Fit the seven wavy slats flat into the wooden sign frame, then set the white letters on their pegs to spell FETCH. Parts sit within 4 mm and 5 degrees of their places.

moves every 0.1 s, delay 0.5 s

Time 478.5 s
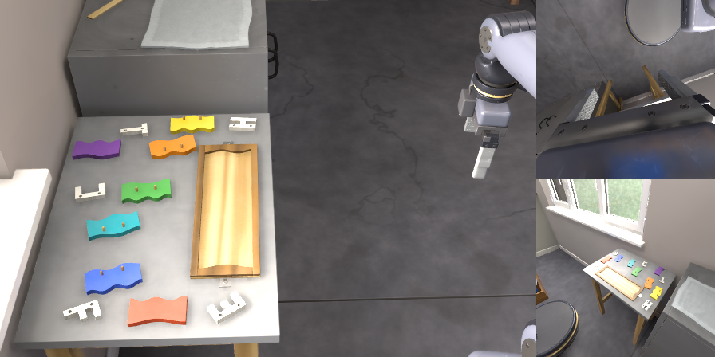C544 R594690458500600501490501400110e611616377

hold
B501498500
B504493500
B507487500
B511480500
B515473501
B519467501
B521462500
B524456500
B527451501
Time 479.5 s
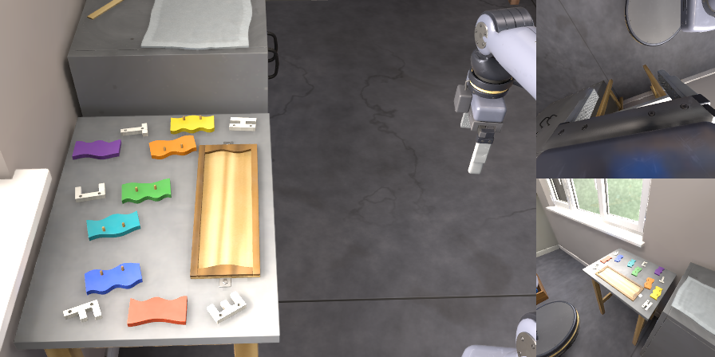C544 R592690462500600501490501400110e609616380

B529448501
B531445501
B532441501
B533440501
B534438501
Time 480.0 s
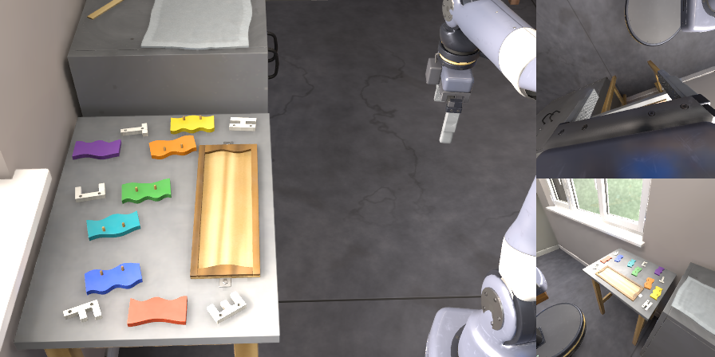C544 R583690484500600501490501400110e601616400

B535438501
B534438501
B533439501
B533440501
B532442501
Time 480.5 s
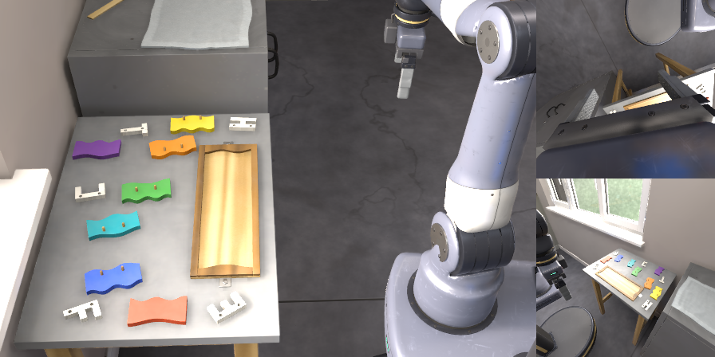C544 R568690517500600501491501400110e587616432

B531445500
B528449500
B526453501
B523459501
B520464501
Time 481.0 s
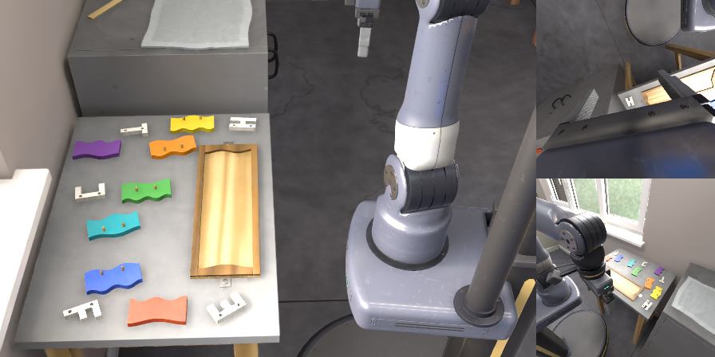C544 R553690552500600501491501400110e571616467

B517469500
B514475500
B510482500
B506489501
hold
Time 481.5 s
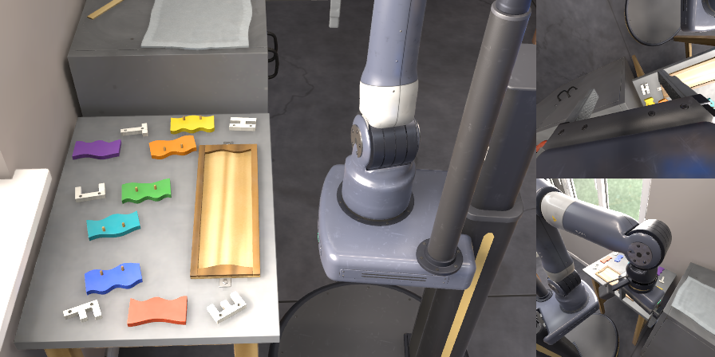C544 R540690579500600501491501400110e559616495

hold
hold
hold
hold
R494501497500500500460
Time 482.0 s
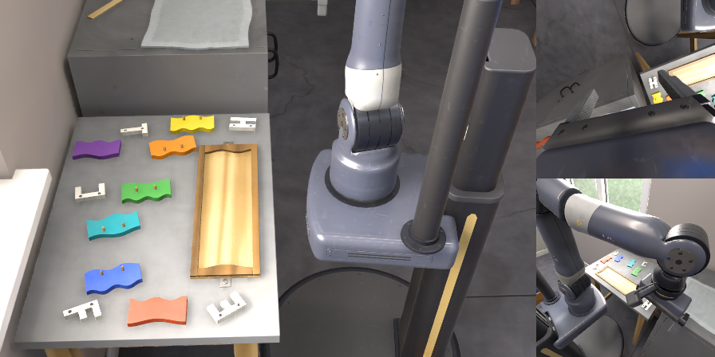C544 R535690590500600501492501400110e553616508

R486503494500500500460
R473506489500499500460
R462508485500499500466
R454510482500499500500
R451511480500498500500
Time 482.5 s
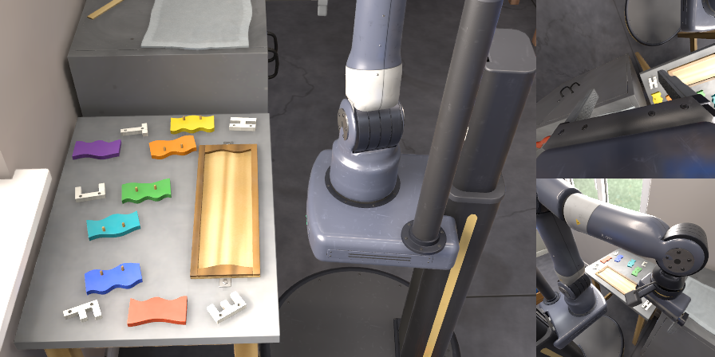C544 R535690589500600501492501400110e553616508

R449512479500498500500
R449511480500498500500
R449511480500497501500
R449511480
R449511480500498501500
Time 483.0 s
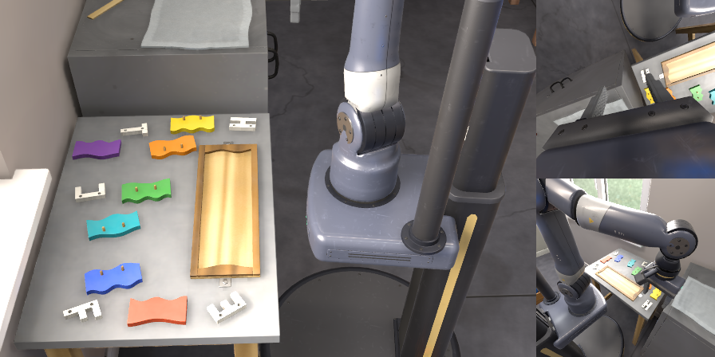C544 R516694582500600501493501400065e552616507

R449511480500497500500
R449511480499497500500
R449512480499497501500
R449512480500498501500
R450511480500498501500
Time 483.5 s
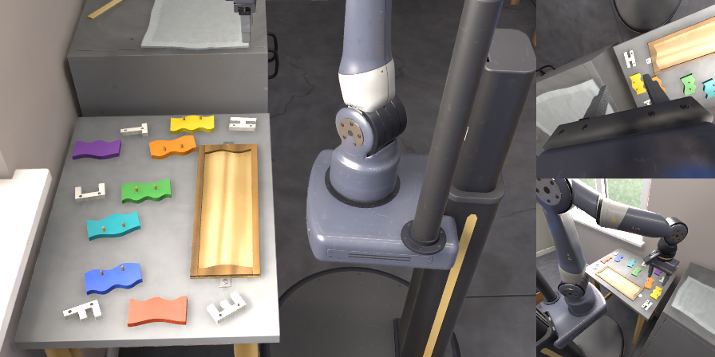C544 R489701570500600501497501400063e545617511

R450511480500497501500
R449511480
R449511480500498501500
R450512481500498501500
R450512480500498500500
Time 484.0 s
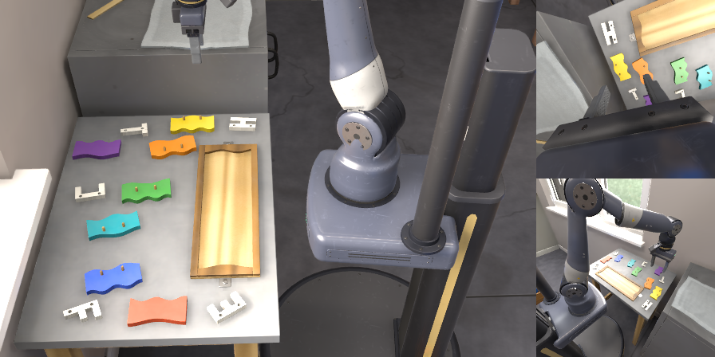C544 R461707559500600501502501400063e530621516

R451514480500498500500
R454520482
R459528484500499501500
R467538487
R475545490
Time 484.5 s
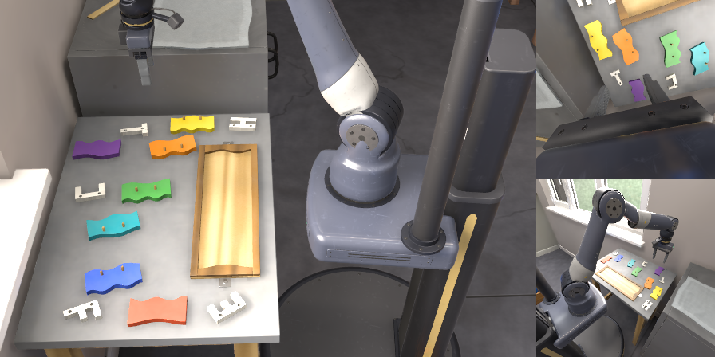C544 R433713548500600501506501400063e510630518

R483550493
R490549496
R496542498
R499534499
R500523500
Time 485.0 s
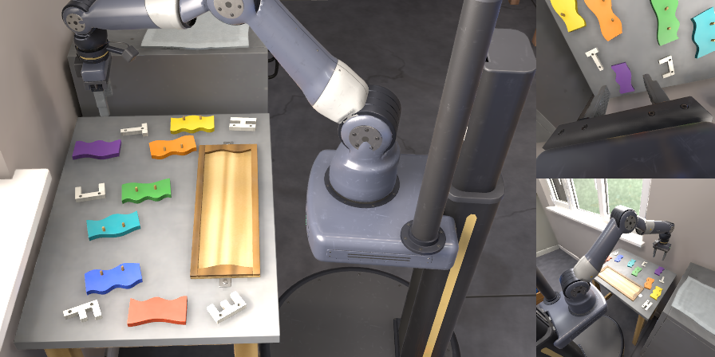C544 R410729538500600501508501400063e490646517

R501513500
R501505500
hold
hold
hold
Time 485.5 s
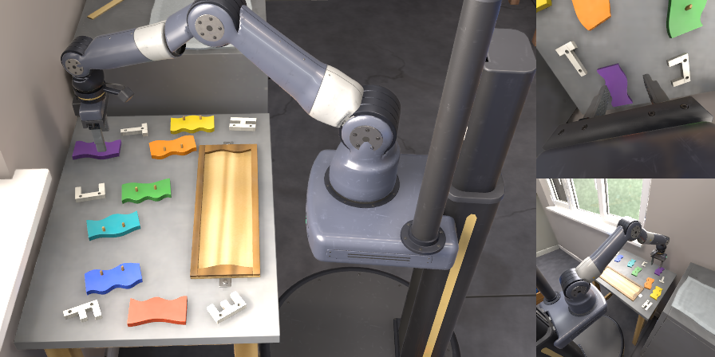C544 R405752537500600501508501400063e480658518

hold
hold
hold
R502498501
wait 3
R500500505499501500500
R499500512499502500500
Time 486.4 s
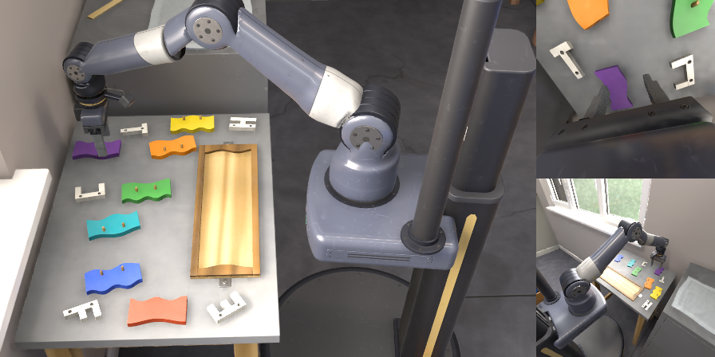C544 R405754537500600501508501400063e479659518

R499504516499503500500
R499509516499504500500
R500512510
R501513503
R501512500
R500512500
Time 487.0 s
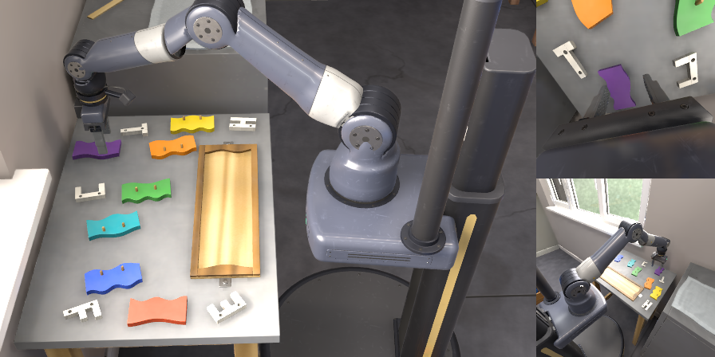C544 R405754539500600500507500400063e479660520

R501511500
R501508500
R501504500
hold
hold
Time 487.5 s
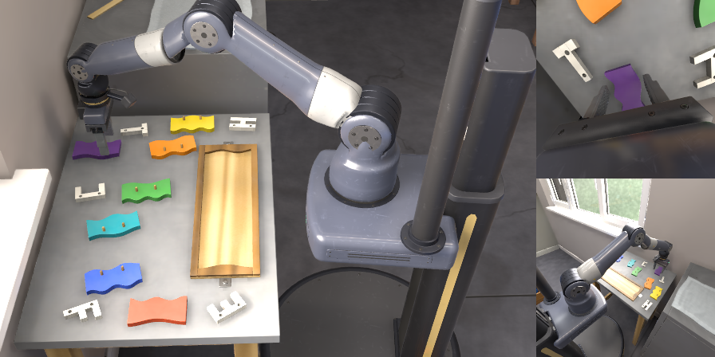C544 R405761544500600499503499400063e477665523

R501499500500500501479
hold
hold
R501499500
hold
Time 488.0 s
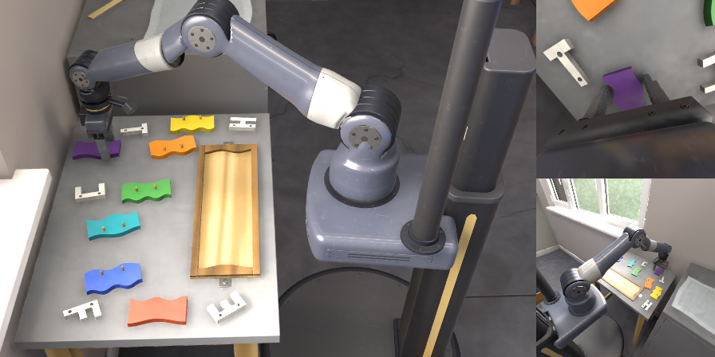C544 R404765544500600499503499400063e476667523

hold
R501493500500500500490
R502485500
R511477499500503500500
R522474498500508500500
R531478498500523500500
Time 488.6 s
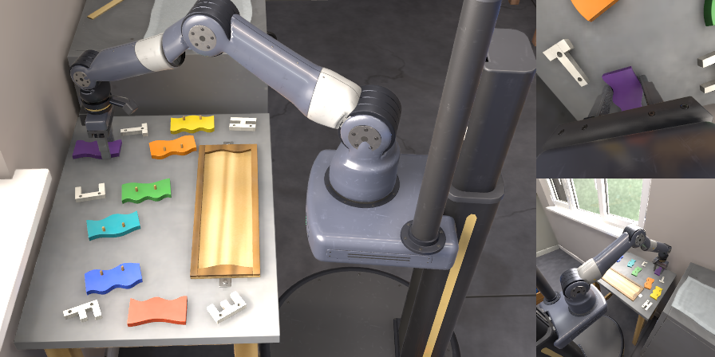C544 R404765544499600499503499400051e476667523

R535488498500538499500
R533494498500545499500
R530496497501547499500
R527498497501547499500
R526499497500547500500
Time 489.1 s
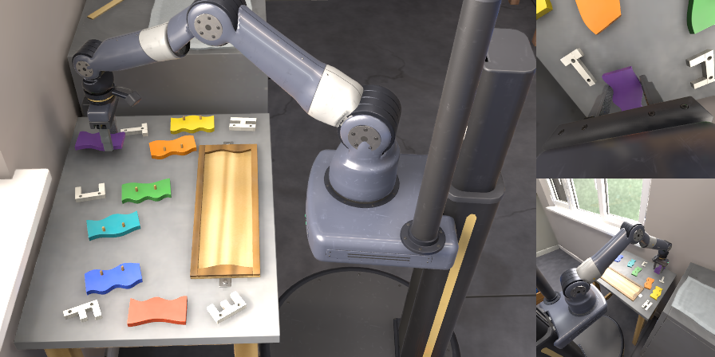C544 R409756543499600499498499400051e481658522

R525499498500546500500
R524499498500547500500
R524499498500547500500
R524499498500546500500
R524499498500547499500
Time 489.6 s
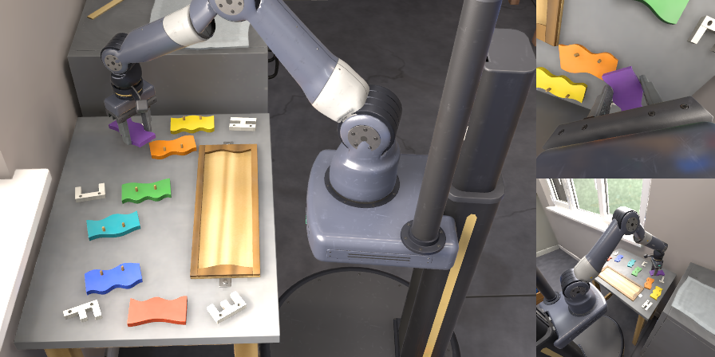C544 R426753542500600500426500433051e491645521

R524499498500546499500
R525499498501546500500
R526499498501548500500
R528499498500548500500
R530500498500546500500
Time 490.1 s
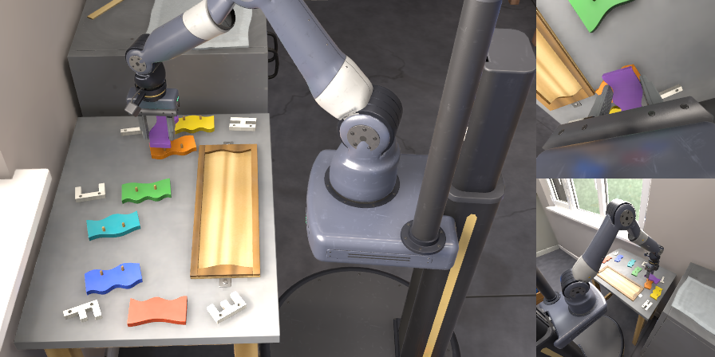C544 R439753541499600500401499515051e498638520

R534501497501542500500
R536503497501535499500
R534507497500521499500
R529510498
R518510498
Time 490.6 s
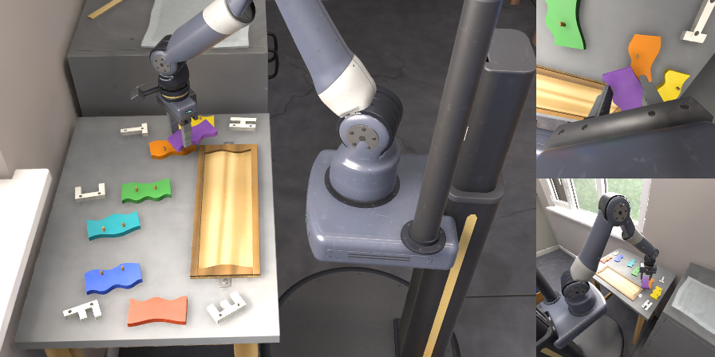C544 R452753540499600500449500586051e506633519

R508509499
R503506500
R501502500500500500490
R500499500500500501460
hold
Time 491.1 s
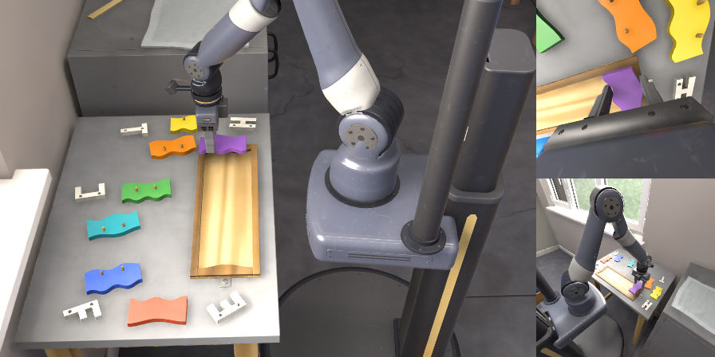C544 R470756539500600500498500600051e513628519

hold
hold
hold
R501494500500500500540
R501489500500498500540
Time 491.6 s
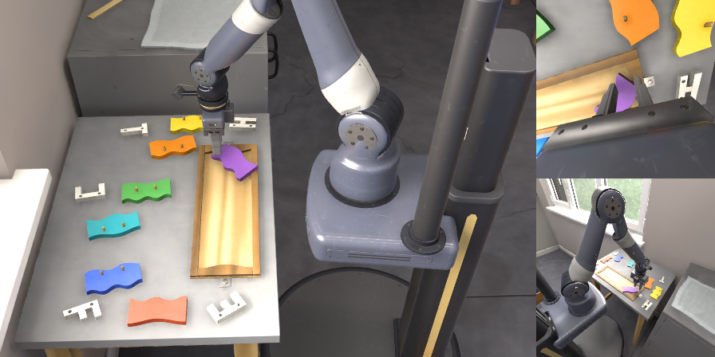C544 R472759538500600500498500600028e512629520

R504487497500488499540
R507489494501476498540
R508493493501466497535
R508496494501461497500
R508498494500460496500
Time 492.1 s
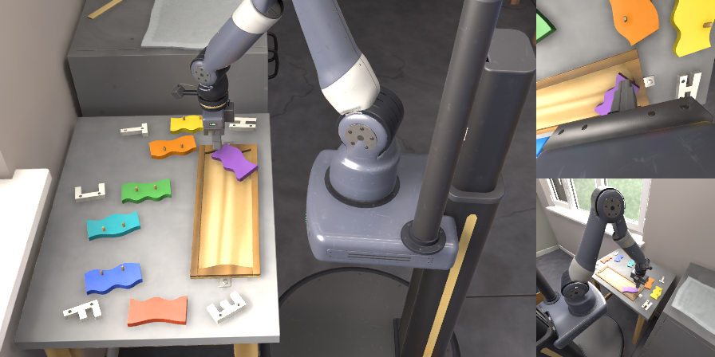C544 R472758538500600500498500600002e513628519

R508499494500460496500
R507499495499459496500
R507499495499459495500
R506499495499460495500
R506499496498460495500
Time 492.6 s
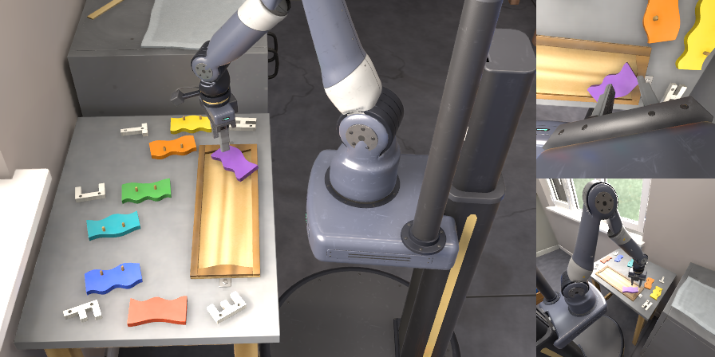C544 R475753536503600503452499588047e517625516

R507500495498461494500
R508500495498460494500
R508500494497460493500
R508499494497462493500
R508500493497468494500
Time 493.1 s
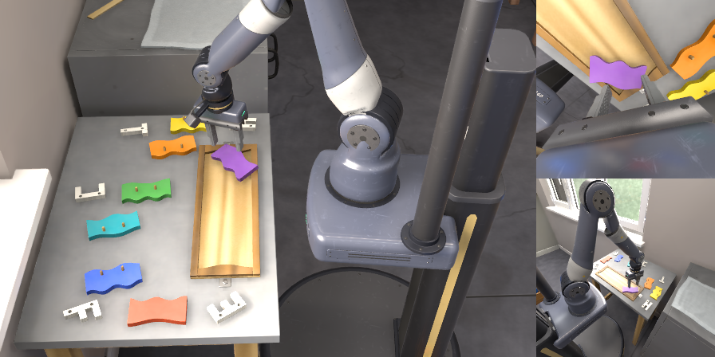C544 R479753533508599507405506529055e518625513

R509500492497475496500
R509501493498486498500
R507502495
R504502497
hold
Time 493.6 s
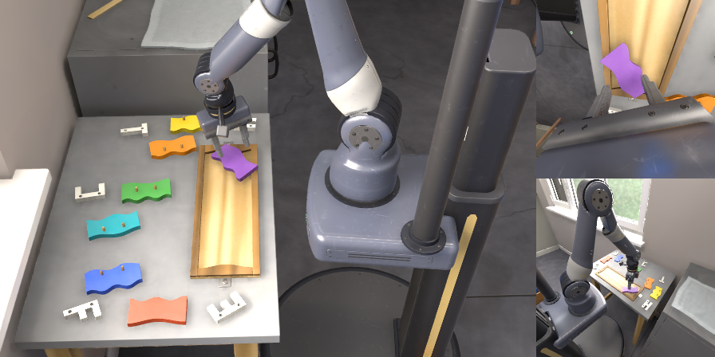C544 R483753530514598511412517457055e518624511

hold
hold
hold
hold
hold
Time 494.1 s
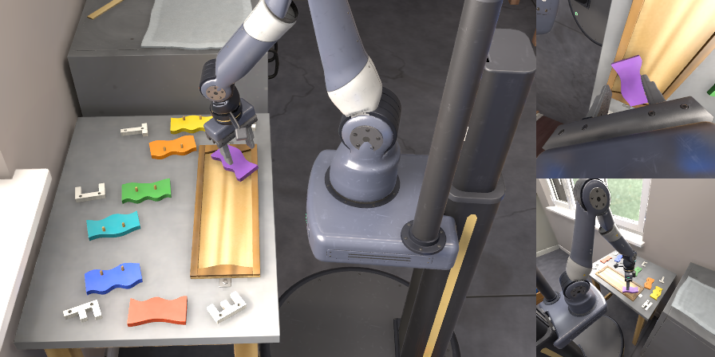C544 R486754526515598512425519436055e519624509

R499500500
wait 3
R500506499
R500512498
R500515498
R500515499500501501500
R500513500
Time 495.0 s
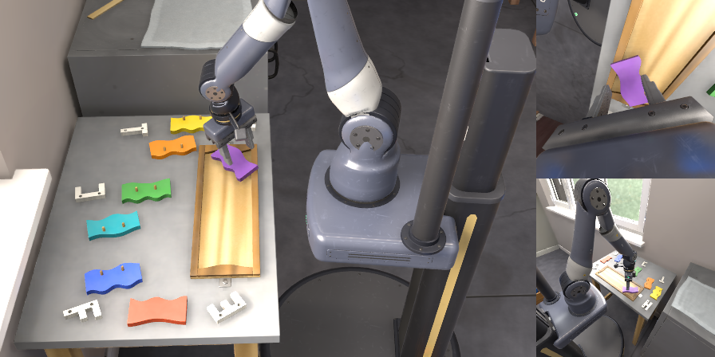C544 R486754526515598512425519437055e519624509

R500509500
hold
hold
R501500501500500500479
hold
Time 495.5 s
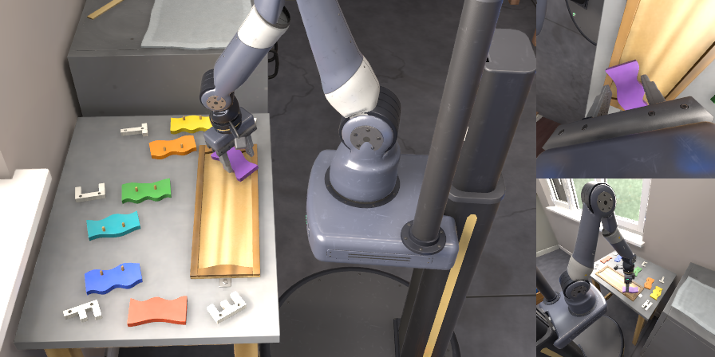C544 R486760525515598512425519437055e513627510

hold
hold
hold
hold
R500493500
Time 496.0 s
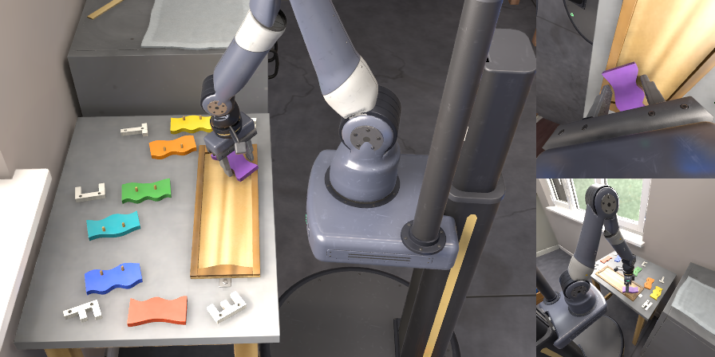C544 R486762526514598512424519437050e511628510

R500485500500498500500
R500479503498491501500
R499477506495482501500
R499483509493472502500
R498492510492464503500
R498498511492460504500
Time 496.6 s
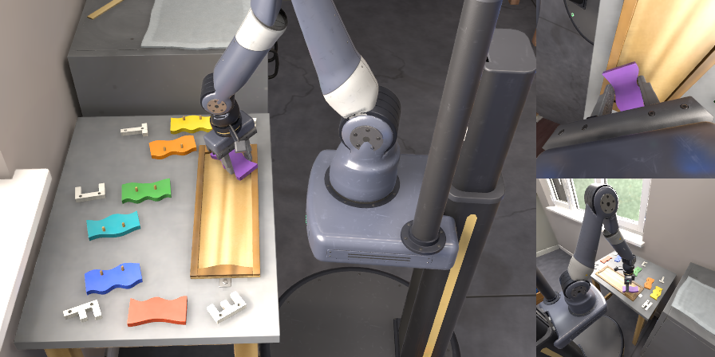C544 R486760526514598512425519437044e512628510

R497502511493461505500
R498509511495470504500
R499515510497480503500
R499515507499490502500
R500511503
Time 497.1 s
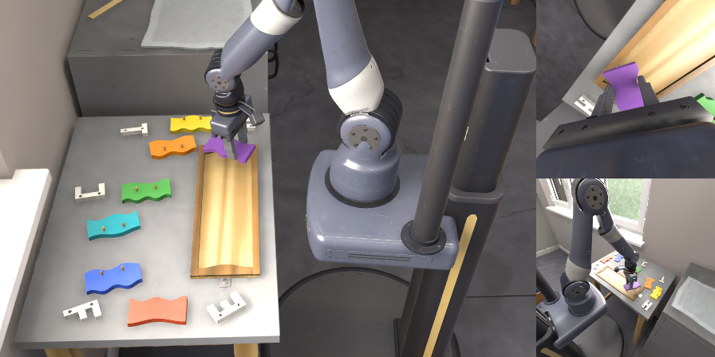C544 R485752529506600506462508408044e522623511

R501506500
hold
R501500500500499500500
hold
hold
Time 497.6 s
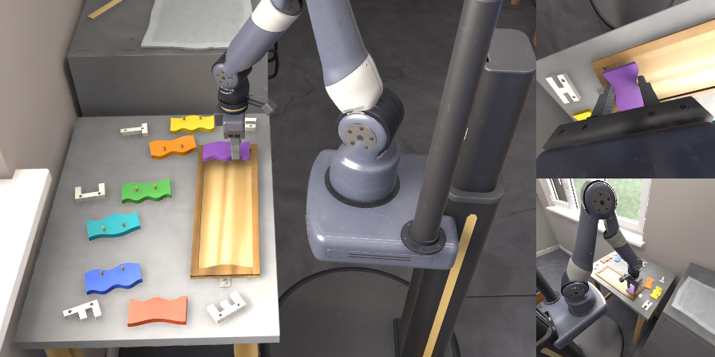C544 R484758534499600501501501400044e520625517

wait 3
R501501501499501500500
R501503502
R501506501
R501508500
R501506501
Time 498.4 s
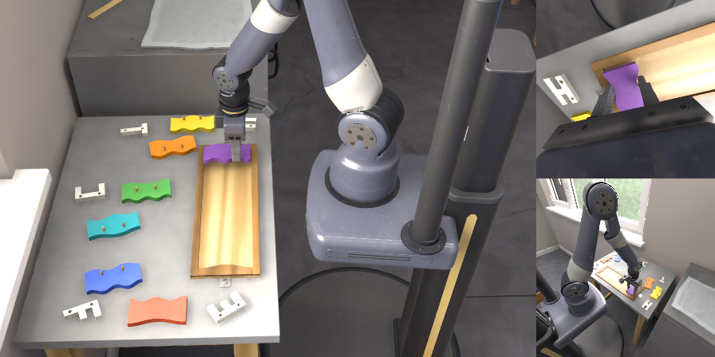C544 R484759534499600501502501400044e518625518

R500505502
R500504502
R500503501
hold
hold
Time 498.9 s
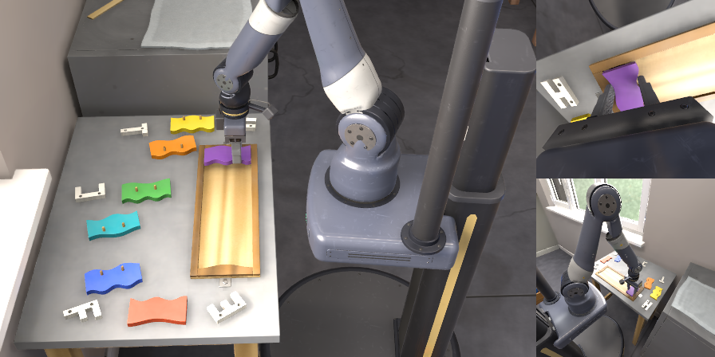C544 R484762535499600500501500400044e516627519

R500501500500500501510
R500501500500500501509
hold
R501500500500500500500
R501496500
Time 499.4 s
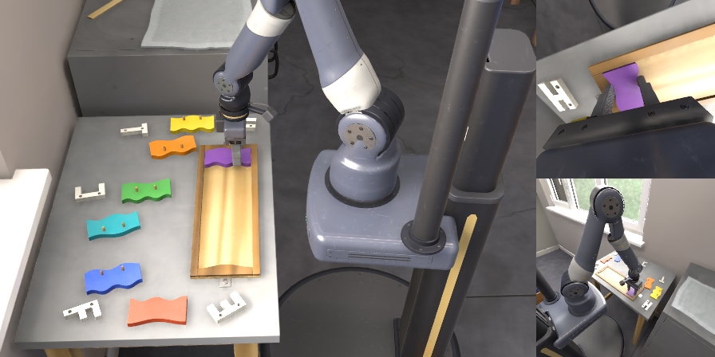C544 R484764535500600500501500400044e514628520

R501490500
R498484494500499500507
R494478483
R490478470500491500500
R487486459500477500500
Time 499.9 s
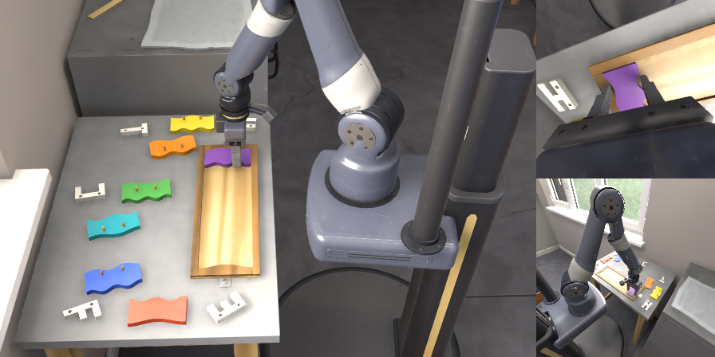C544 R484764535499600500501500400053e514628520

R485494453500466500500
R484498452499459500500
R485499454499455500500
R485500456499454500500
R486500459499454500500
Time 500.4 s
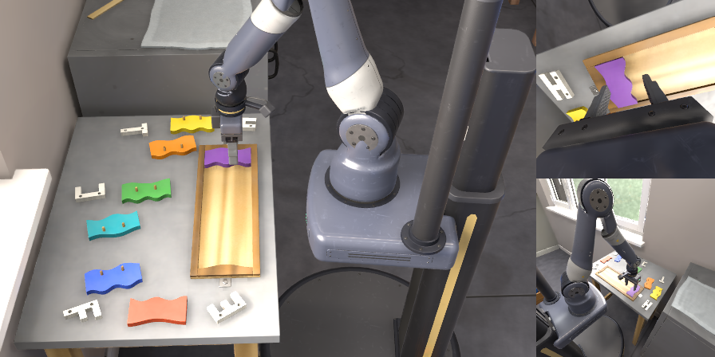C544 R482755528499600500507500400060e521623513

R487500461499454500500
R488500462499454500500
R488500464500454500500
R488500464500454500500
R488500464499455500500
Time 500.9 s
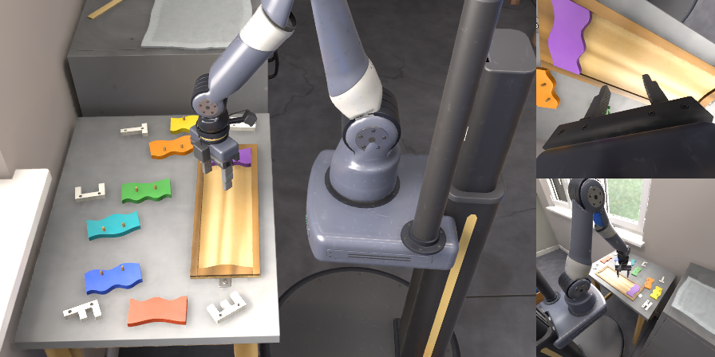C544 R473753503499600500573501432060e518624501

R488500463499455500500
R487500462499454500500
R487500461499454500500
R487500460499455500500
R485500456499455501500
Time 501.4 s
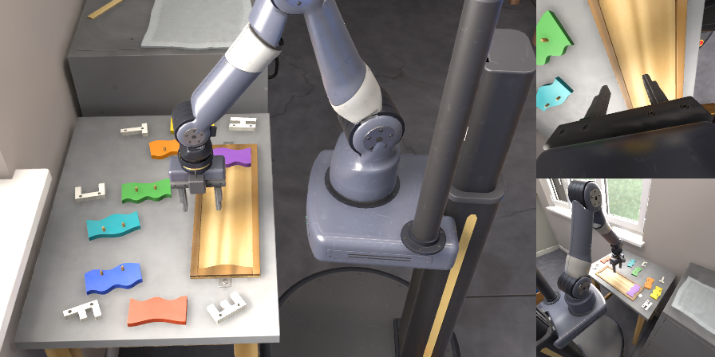C544 R467753482500600501599500513060e514626491

R484500453499456501500
R485500453500462500500
R486501455500472500500
R487503460499483500500
R489505468499493500500
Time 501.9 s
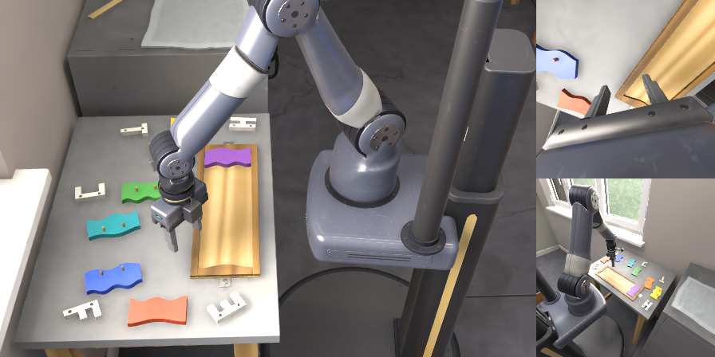C544 R460753460500600500554500584060e509630481

R493506478
R496507488
R499505496
hold
hold
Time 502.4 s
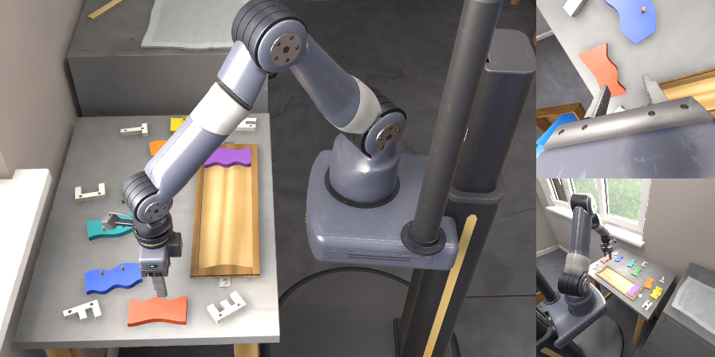C544 R451754435500600500496500600060e504639468

hold
hold
hold
hold
hold
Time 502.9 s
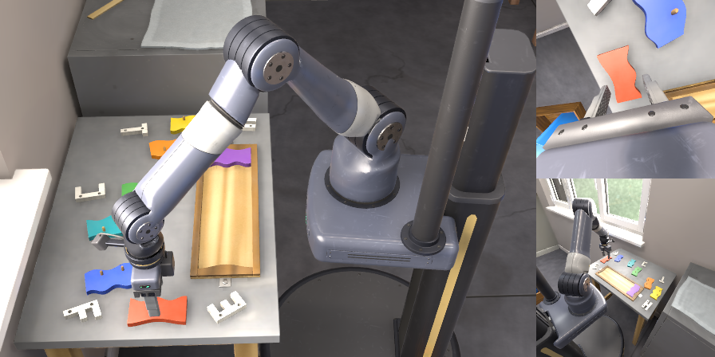C544 R449757428500600500495500600060e501643463

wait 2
R500504500
R500509499
R500513499
R500513499
R500511500
R501508501
R501504501
hold
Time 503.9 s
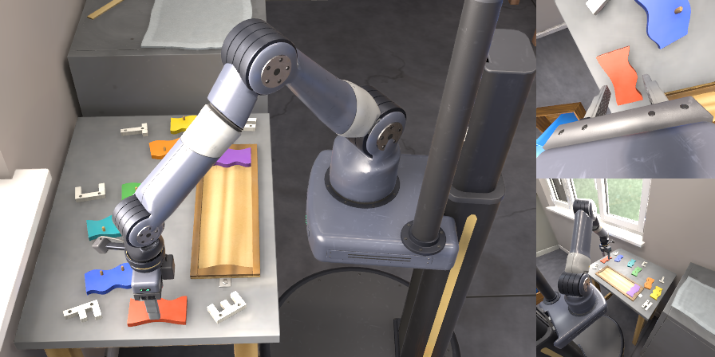C544 R449760428500600500495500600060e501644463

hold
R501499501500499501479
hold
hold
hold
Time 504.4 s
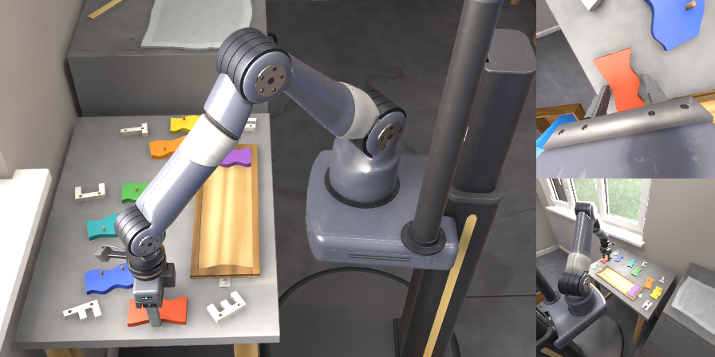C544 R449765427500600500495500600060e498647461

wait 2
R501493501500500500490
R502486502
R508477508
R516472516
R525477527499501500500
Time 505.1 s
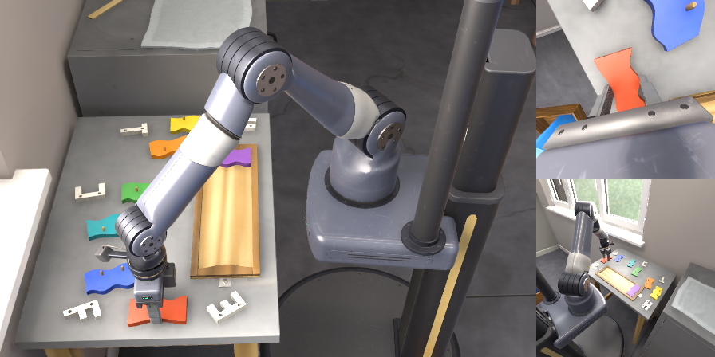C544 R449765427499600500494500600049e499647461

R533486535
R537493539500501499500
R538497539
R537501538
R534505535
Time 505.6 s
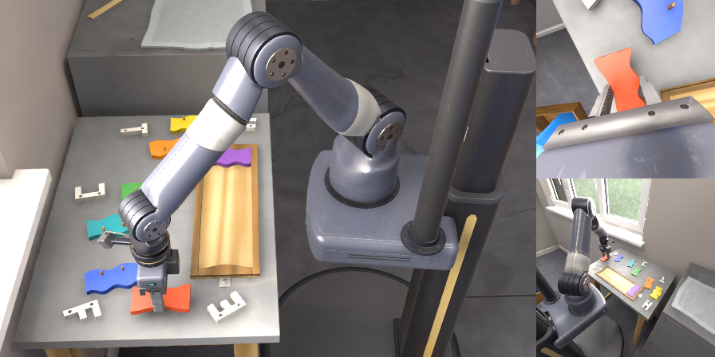C544 R452756431499600500494500600049e504640465

R527509528
R520512522
R512511512
R505509506
R502505502
